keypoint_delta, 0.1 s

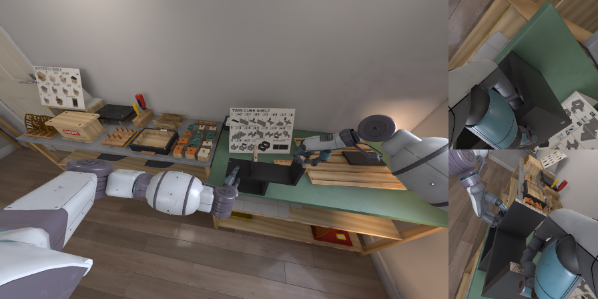R 334 487 408, -9 100 5, -90 -10 42, 0, tips 23 52 125, 28 68 135, 9 54 87. L 64 624 462, 40 -2 92, -1 -100 -1, 9, tips 22 -33 155, 28 -62 153, 6 -63 152. Base. Camera 755, 0 70 71, 100 0 0

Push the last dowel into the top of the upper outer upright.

R498498502506500498498500502t502489508i499507500m499500506 L499501501500512500500493500t502469491i501508497m499500500 B500500500
